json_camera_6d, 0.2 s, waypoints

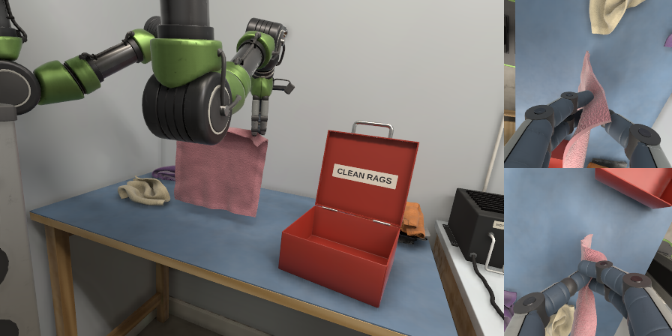R 19 -102 823, -5 95 30, -3 30 -95, 0, tips 0 -6 144, 12 -2 143, -12 7 147. L -194 -134 880, 2 95 31, 26 -30 92, 0, tips 0 6 146, 12 -3 147, -12 -4 147. Base. Camera 397, 7 -97 -25
{"right": {"position": [0.019, -0.102, 0.823], "rotation": [0.998, 0.057, -0.016, -0.032, 0.295, -0.955], "gripper": 0.000, "thumb": [0.000, -0.006, 0.144], "index": [0.012, -0.002, 0.143], "middle": [-0.012, 0.007, 0.147]}, "left": {"position": [-0.194, -0.134, 0.880], "rotation": [-0.965, -0.066, 0.252, 0.260, -0.303, 0.917], "gripper": 0.000, "thumb": [0.000, 0.006, 0.146], "index": [0.012, -0.003, 0.147], "middle": [-0.012, -0.004, 0.147]}, "base": [0.000, 0.000, 0.000]}

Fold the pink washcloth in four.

{"right": {"position": [0.019, -0.102, 0.823], "rotation": [0.998, 0.055, -0.016, -0.032, 0.295, -0.955], "gripper": 0.000, "thumb": [0.000, 0.017, 0.130], "index": [0.012, -0.013, 0.137], "middle": [-0.012, -0.014, 0.136]}, "left": {"position": [-0.194, -0.134, 0.880], "rotation": [-0.966, -0.064, 0.250, 0.258, -0.305, 0.917], "gripper": 0.000, "thumb": [0.000, -0.020, 0.130], "index": [0.012, 0.019, 0.135], "middle": [-0.012, 0.015, 0.136]}, "base": [0.000, 0.000, 0.000]}
